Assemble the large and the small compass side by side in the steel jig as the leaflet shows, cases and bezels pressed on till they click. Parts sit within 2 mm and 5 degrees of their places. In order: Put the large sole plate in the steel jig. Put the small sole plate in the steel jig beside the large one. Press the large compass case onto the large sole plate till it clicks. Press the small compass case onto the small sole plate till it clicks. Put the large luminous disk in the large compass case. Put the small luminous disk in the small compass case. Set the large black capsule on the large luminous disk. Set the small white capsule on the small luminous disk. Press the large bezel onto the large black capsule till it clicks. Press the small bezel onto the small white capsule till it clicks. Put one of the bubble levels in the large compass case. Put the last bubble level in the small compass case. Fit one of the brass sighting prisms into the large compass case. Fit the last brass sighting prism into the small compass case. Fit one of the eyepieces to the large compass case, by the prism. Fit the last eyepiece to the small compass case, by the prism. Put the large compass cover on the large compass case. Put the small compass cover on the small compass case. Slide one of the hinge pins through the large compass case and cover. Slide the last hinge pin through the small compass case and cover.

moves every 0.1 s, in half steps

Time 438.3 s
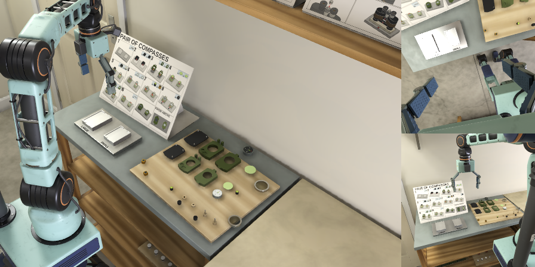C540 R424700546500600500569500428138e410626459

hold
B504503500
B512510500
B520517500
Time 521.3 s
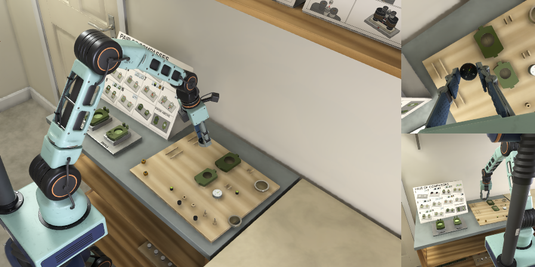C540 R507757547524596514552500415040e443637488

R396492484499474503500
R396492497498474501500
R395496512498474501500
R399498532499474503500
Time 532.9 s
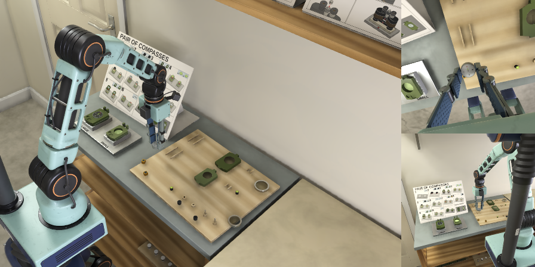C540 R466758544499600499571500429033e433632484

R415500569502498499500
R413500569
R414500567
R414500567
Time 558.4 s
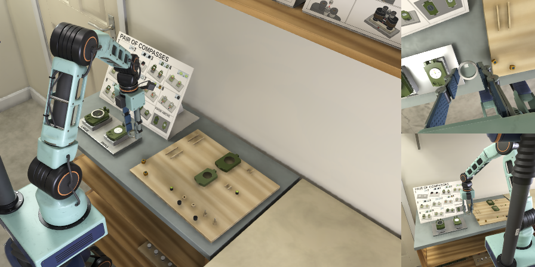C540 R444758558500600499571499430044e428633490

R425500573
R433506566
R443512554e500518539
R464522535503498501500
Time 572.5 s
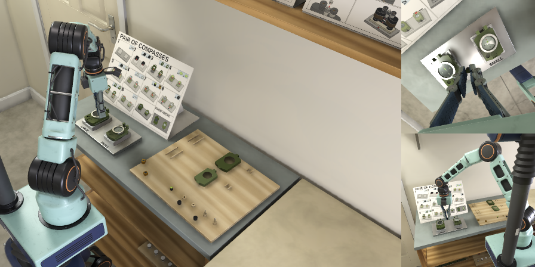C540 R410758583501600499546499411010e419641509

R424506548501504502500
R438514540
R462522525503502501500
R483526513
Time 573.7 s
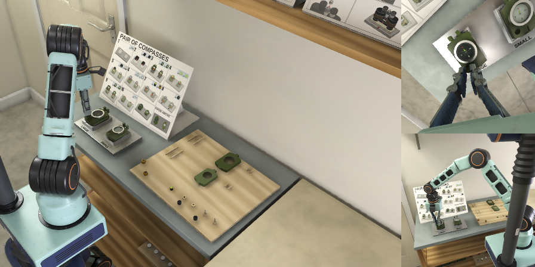C540 R395764592500600500544500410010e413648519

R500516500505500502500
R500516500
R500512500
R500510500
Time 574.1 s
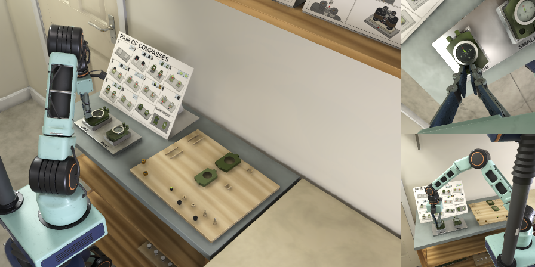C540 R396767592499600501544502410010e414649519

R500506500
hold
hold
hold
R500500500502500499510
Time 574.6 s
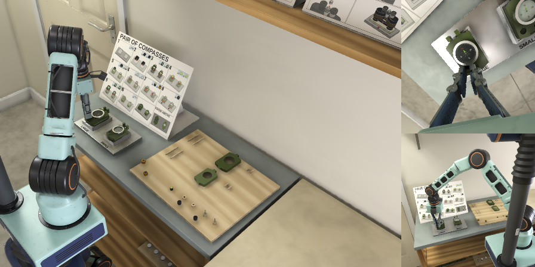C540 R395768592499600502544502410010e414649519

R500500500502500499507
hold
hold
hold
hold
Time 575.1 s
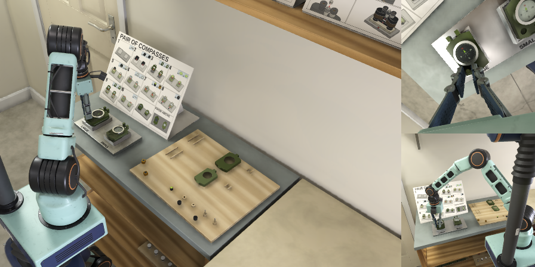C540 R395768592499600502544502410017e413649519

R502488499
R504476494498500501517
R521468477
R541472457500498500500
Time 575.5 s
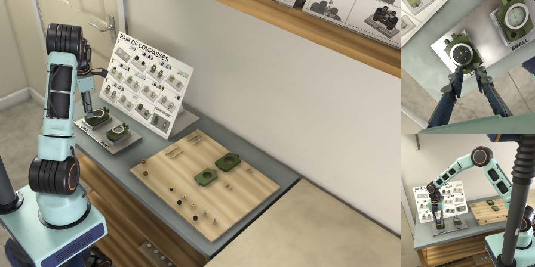C540 R399763589499600502544502410033e414646516

R560482439
R569494427500496500500
R572500424498496501500e531470446
R574500423497496499500
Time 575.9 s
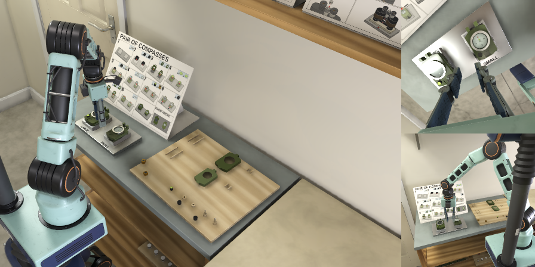C540 R414761573499600502547503412034e420638503

R575500422497496499500
R574500423
R574502423497498499500
R575502422497496499500
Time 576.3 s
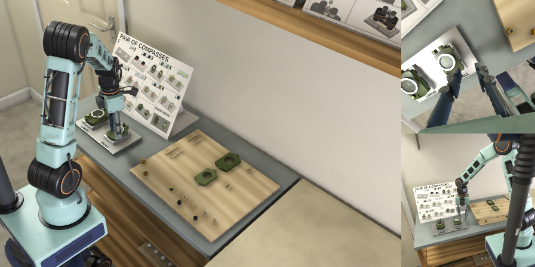C540 R431761557499600502549502413034e424633491

R574500425497496499500
R575500422497496499500
R574500423
R572500424497498499500
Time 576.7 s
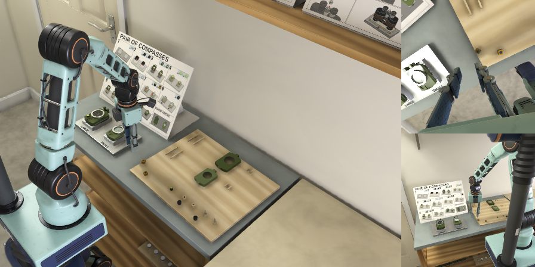C540 R448761540499600501551502414034e425629481

R574500423497496499500
R575500422497496499500
R574500423497496499500
R573500421
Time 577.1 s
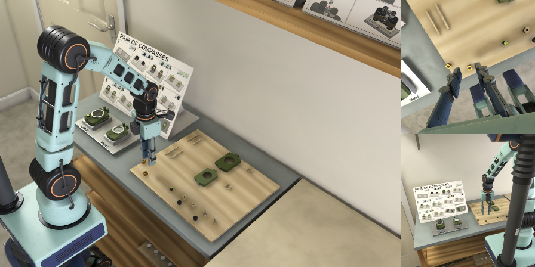C540 R465761523499600501554501416034e426628475

R574500423499498498500
R572502426499496498500
R563510434497496499500
R550522447
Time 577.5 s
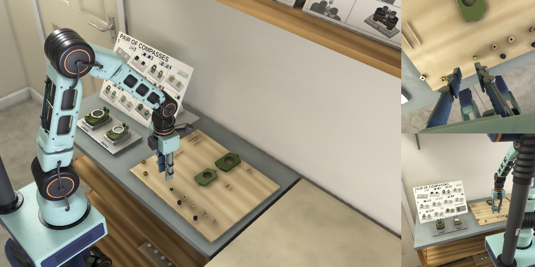C540 R480763508499600501556501417034e430628471

R531530469
R513534489
R502526499
R500516500
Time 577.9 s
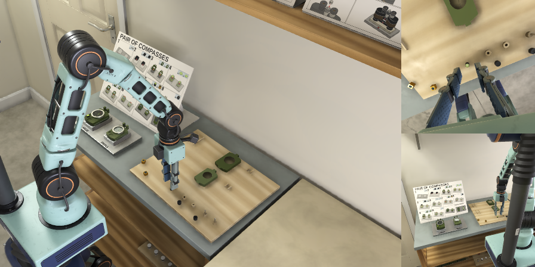C540 R483769505499600500556500417034e437631473

hold
hold
hold
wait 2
R498510501500500500485
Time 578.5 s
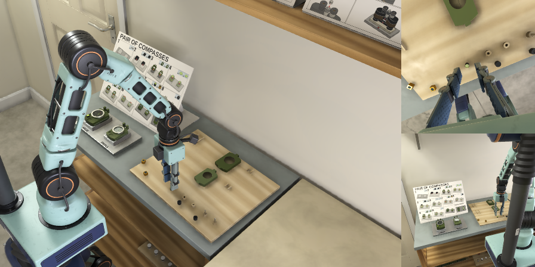C540 R483769505500600500556500417034e437631473

R498520501
R501524502
R500524500498500501500
R500520500
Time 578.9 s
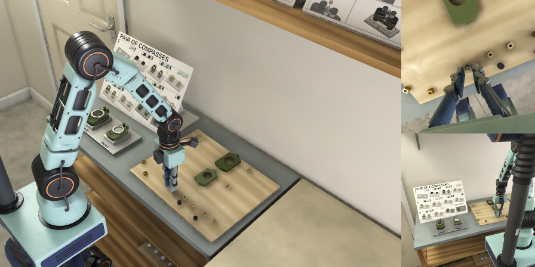C540 R482774505499600499556500417019e441633476

R500512500
hold
hold
R501500502500500500488
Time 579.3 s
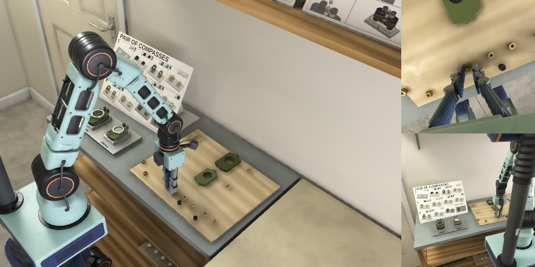C540 R482776505499600499556500417019e442633477

hold
R500500500
hold
hold
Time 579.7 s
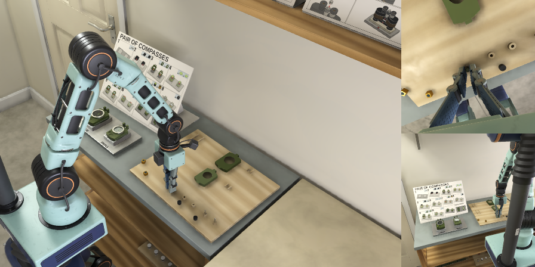C540 R482776505499600499556500417010e442633477

R500500500500500500497
R500500500500500500497
R500500500500500500497
R500500500500500500497
R500498500500500500497
R500488500500500500497
R500472500500500500497
R498448501500500500497
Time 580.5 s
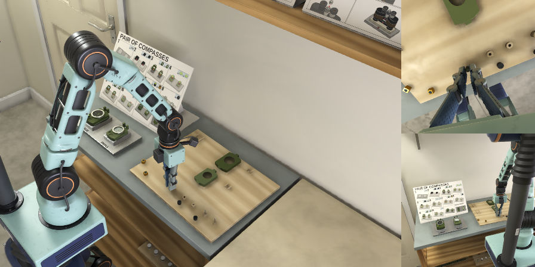C540 R482771505499600499556500417010e440632475

R495430504500500500497
R480434520500500500497
R461448543500498500500
R442470562
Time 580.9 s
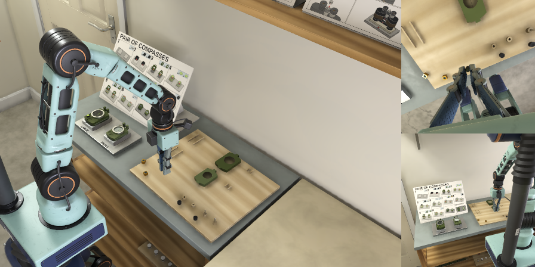C540 R476758512500600499556499417010e428628471

R431492573
R427502579501498502500
R425502580
R425500580
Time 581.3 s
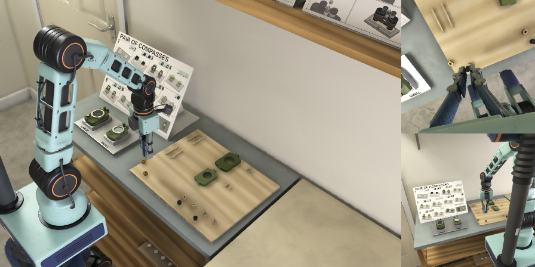C540 R459758529500600499557499418010e425628474

R427500579
R427500579503498501500
R427500579
R426500577501498502500
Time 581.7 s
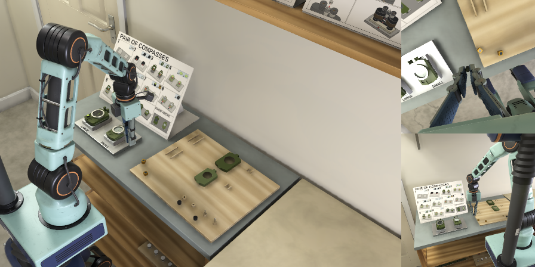C540 R443758546500600499558499418010e424629481

R427500579e507514542
R427500579
R426500577502498499500
R433506570
